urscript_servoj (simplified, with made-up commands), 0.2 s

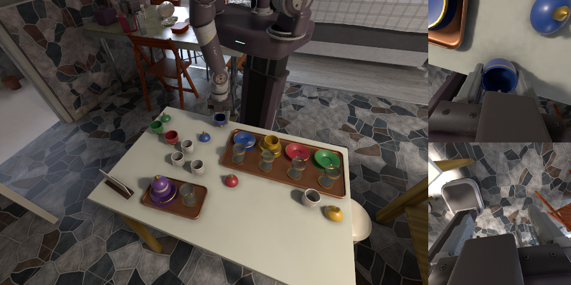R joints 53 12 34 99 0 35 -53, 278 -474 1098, 0 0 -100, 0 -100 0, 94. L joints -31 48 51 96 -1 -14 66, 258 66 836, -1 0 -100, 56 -83 -1, 55. Torso joints 860. Base. Camera 732 551 1433, -44 -50 -74, -72 69 -4
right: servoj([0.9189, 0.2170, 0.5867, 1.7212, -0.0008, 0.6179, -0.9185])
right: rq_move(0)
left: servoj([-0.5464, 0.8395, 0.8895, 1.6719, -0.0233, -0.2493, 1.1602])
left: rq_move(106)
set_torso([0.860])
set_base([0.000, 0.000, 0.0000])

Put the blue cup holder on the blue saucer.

right: servoj([0.9194, 0.2162, 0.5870, 1.7221, -0.0005, 0.6173, -0.9190])
left: servoj([-0.5457, 0.7959, 0.8905, 1.7103, -0.0244, -0.2453, 1.1609])
left: rq_move(129)
set_base([0.000, 0.000, -0.0001])
